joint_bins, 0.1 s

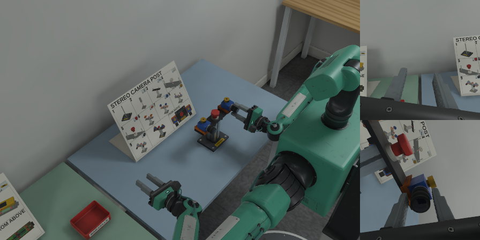R joints 53 52 -107 126 -50 -86 -147, 522 -207 174, 100 1 0, 0 -22 98, 40. L joints 34 87 -77 135 -51 -60 -75, 503 388 269, 100 1 0, 1 -96 -28, 44. Torso joints 718. Base. Camera -154 943 1444, 46 -53 -71, -75 -66 0

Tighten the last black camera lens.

128 128 128 128 128 128 128 93 128 128 128 128 128 128 128 102 128 128 128 128
